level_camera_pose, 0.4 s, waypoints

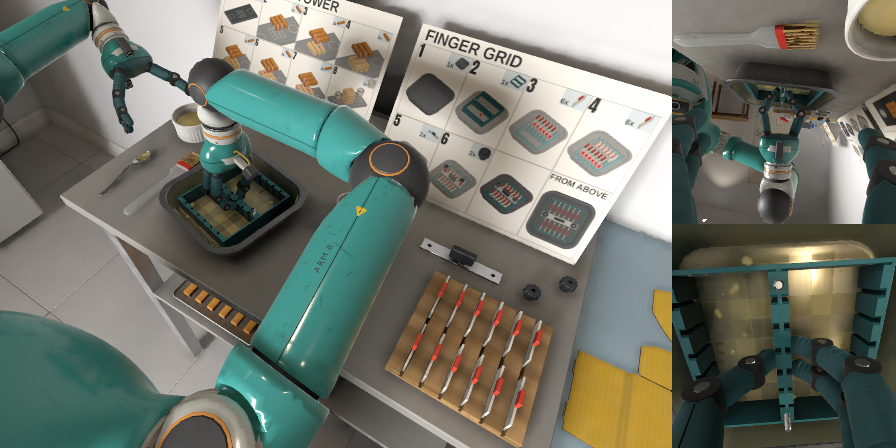R -172 560 509, -4 100 -1, -69 -4 -72, 9, tips 0 -14 145, 12 12 147, -12 12 147. L -318 471 654, 62 49 -61, 68 6 73, 126, tips 0 75 146, 12 -73 146, -12 -73 146. Camera 594, 3 78 63, 100 -4 0
R457640377496600499431496428009t500500500i500500500m500500500 L421618414562549439568506573126t500500500i500500500m500500500

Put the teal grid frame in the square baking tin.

R458632377496600499429497429010i500501499m500502499
